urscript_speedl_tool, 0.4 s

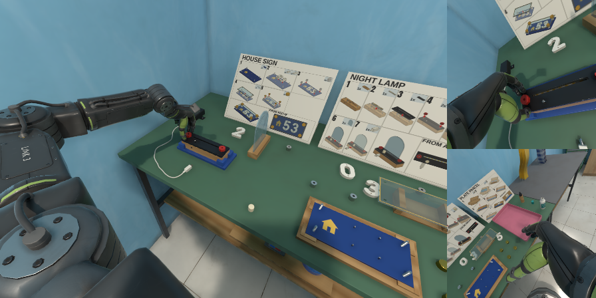R 473 201 -76, -6 65 76, 95 27 -17, 96, tips 15 -12 123, 21 106 124, 4 106 125, -13 107 122, -28 104 102. L -141 459 618, -1 100 0, -30 0 -95, 36, tips 15 -21 124, 24 -72 125, 6 -72 125, -10 -40 66, -21 -39 59. Base. Head 39 41. Camera 1309, 0 66 75, 100 0 0

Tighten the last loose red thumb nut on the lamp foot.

speedl(in_tool([0.000, 0.000, 0.000, 0.00, 0.00, 0.00]), a=5) # right
rq_move(0) # right
set_thumb([0.000, 0.000, 0.000]) # right
set_index([0.000, 0.000, 0.000]) # right
set_middle([0.000, 0.000, 0.000]) # right
set_ring([0.000, 0.000, 0.000]) # right
set_little([0.000, 0.000, 0.000]) # right
speedl(in_tool([0.001, 0.000, 0.001, 0.00, 0.01, -1.75]), a=5) # left
rq_move(160) # left
set_thumb([0.000, 0.000, 0.000]) # left
set_index([0.000, 0.000, 0.000]) # left
set_middle([0.000, 0.000, 0.000]) # left
set_ring([0.000, 0.000, 0.000]) # left
set_little([0.000, 0.000, 0.000]) # left
set_base([0.000, 0.000, 0.000])
set_head([0.00, 0.00])
